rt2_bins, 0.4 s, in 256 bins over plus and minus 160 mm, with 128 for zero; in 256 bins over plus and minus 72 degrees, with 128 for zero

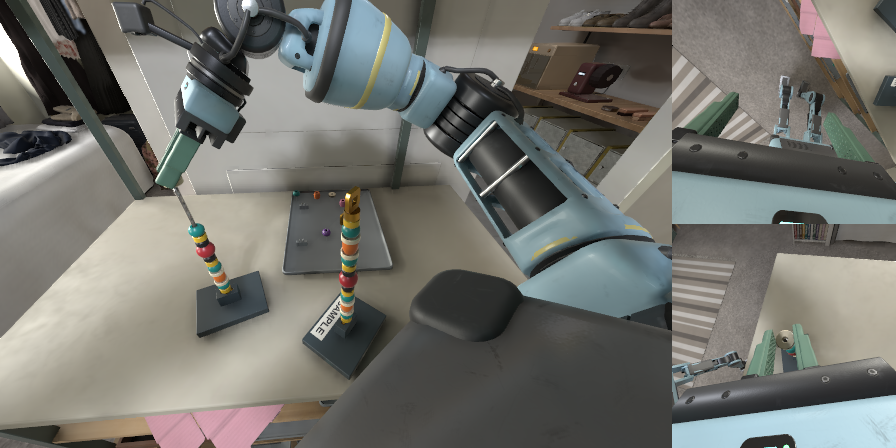R 540 -91 312, 19 66 -73, 96 -27 1, 24. L 318 181 287, 0 0 -100, 0 -100 0, 110. Base. Head -43 40. Camera 182 -58 465, 56 -52 -65, -68 -73 0

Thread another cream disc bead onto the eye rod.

0 128 129 108 128 128 128 212 128 128 128 128 128 128 0 128 128 128 128 128
